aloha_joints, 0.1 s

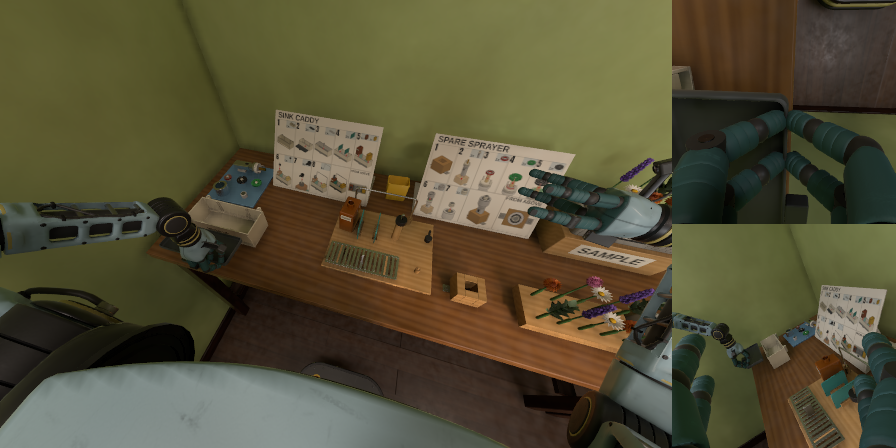R joints 16 28 22 102 -71 91 -118, 478 -248 421, 31 95 -7, 86 -31 -41, 112, tips 19 -66 131, 19 66 131, -19 66 131, -19 -66 131. L joints -7 98 -32 112 80 -48 23, 331 448 97, 4 1 -100, -100 1 -4, 0, tips 19 8 129, 19 -6 129, -19 -6 129, -19 7 130. Torso joints 865. Base. Camera 124 19 697, 58 15 -80, 25 -97 0
[-0.124, 1.717, -0.566, 1.957, 1.404, -0.846, 0.408, 0.00, 0.019, 0.008, 0.129, 0.019, -0.006, 0.129, -0.019, -0.006, 0.129, -0.019, 0.007, 0.130, 0.288, 0.489, 0.387, 1.788, -1.247, 1.586, -2.067, 1.00, 0.019, -0.066, 0.131, 0.019, 0.066, 0.131, -0.019, 0.066, 0.131, -0.019, -0.066, 0.131, 0.865, 0.000, 0.000, 0.000]

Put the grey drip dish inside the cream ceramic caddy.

[-0.124, 1.724, -0.572, 1.961, 1.400, -0.834, 0.414, 0.00, 0.019, -0.005, 0.123, 0.019, 0.014, 0.118, -0.019, 0.017, 0.115, -0.019, -0.018, 0.113, 0.288, 0.489, 0.387, 1.788, -1.247, 1.586, -2.067, 1.00, 0.019, -0.066, 0.131, 0.019, 0.066, 0.131, -0.019, 0.066, 0.131, -0.019, -0.066, 0.131, 0.865, 0.000, 0.000, 0.000]
